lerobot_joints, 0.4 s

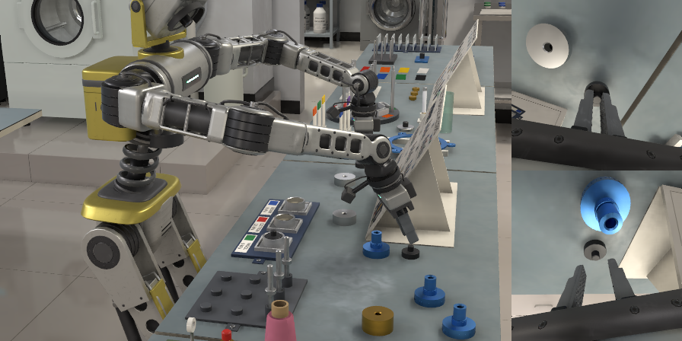R joints 87 20 -106 68 -98 52 -150, 612 -77 874, 37 17 -91, -41 91 0, 34. L joints 80 72 -95 90 -93 76 -150, 431 431 868, 0 0 -100, -21 98 0, 12. Torso joints 415. Base. Camera 768 -1701 1567, -27 91 -32, 96 28 -2
{"right_j1.pos": 86.8, "right_j2.pos": 19.6, "right_j3.pos": -106.0, "right_j4.pos": 67.8, "right_j5.pos": -98.2, "right_j6.pos": 51.6, "right_j7.pos": -150.4, "right_grip.pos": 31, "left_j1.pos": 79.9, "left_j2.pos": 72.1, "left_j3.pos": -94.5, "left_j4.pos": 89.7, "left_j5.pos": -93.2, "left_j6.pos": 75.7, "left_j7.pos": -149.6, "left_grip.pos": 11, "t1.pos": 415.5, "forward.pos": 0.0, "left.pos": 0.0, "turn_left.pos": 0.0}

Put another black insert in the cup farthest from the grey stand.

{"right_j1.pos": 86.8, "right_j2.pos": 19.6, "right_j3.pos": -106.0, "right_j4.pos": 67.8, "right_j5.pos": -98.2, "right_j6.pos": 51.6, "right_j7.pos": -150.3, "right_grip.pos": 31, "left_j1.pos": 81.1, "left_j2.pos": 71.9, "left_j3.pos": -92.7, "left_j4.pos": 107.5, "left_j5.pos": -96.0, "left_j6.pos": 80.2, "left_j7.pos": -131.5, "left_grip.pos": 8, "t1.pos": 415.4, "forward.pos": 0.0, "left.pos": 0.0, "turn_left.pos": 0.0}
